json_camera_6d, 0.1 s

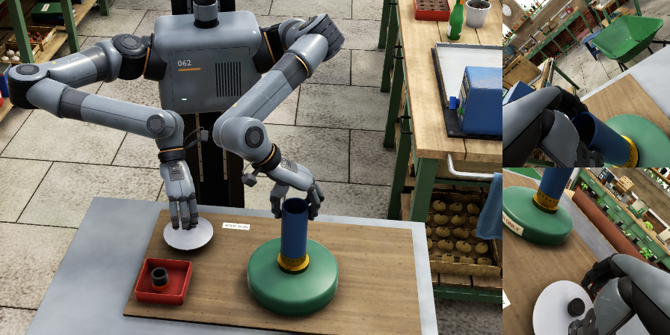R -157 113 1562, 1 80 60, 24 58 -78, 54, tips 16 11 124, 27 82 125, 6 82 125, -16 82 121. L 93 95 1375, 1 79 62, -100 4 -4, 51, tips 17 -13 124, 27 -81 125, 6 -80 125, -15 -75 121. Base. Camera 1143, -1 -79 -61
{"right": {"position": [-0.157, 0.113, 1.562], "rotation": [0.970, -0.153, 0.186, 0.241, 0.581, -0.777], "gripper": 0.054, "thumb": [0.016, 0.011, 0.124], "index": [0.027, 0.082, 0.125], "middle": [0.006, 0.082, 0.125], "ring": [-0.016, 0.082, 0.121]}, "left": {"position": [0.093, 0.095, 1.375], "rotation": [0.057, 0.618, -0.784, -0.998, 0.042, -0.040], "gripper": 0.051, "thumb": [0.017, -0.013, 0.124], "index": [0.027, -0.081, 0.125], "middle": [0.006, -0.080, 0.125], "ring": [-0.015, -0.075, 0.121]}, "base": [0.000, 0.000, 0.000]}

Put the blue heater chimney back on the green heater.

{"right": {"position": [-0.157, 0.113, 1.562], "rotation": [0.971, -0.153, 0.186, 0.241, 0.581, -0.777], "gripper": 0.055, "thumb": [0.017, 0.011, 0.124], "index": [0.026, 0.082, 0.125], "middle": [0.006, 0.082, 0.125], "ring": [-0.016, 0.082, 0.121]}, "left": {"position": [0.093, 0.099, 1.378], "rotation": [0.056, 0.618, -0.784, -0.998, 0.041, -0.039], "gripper": 0.037, "thumb": [0.019, -0.032, 0.121], "index": [0.026, -0.070, 0.123], "middle": [0.006, -0.072, 0.123], "ring": [-0.015, -0.074, 0.121]}, "base": [0.000, 0.000, 0.000]}
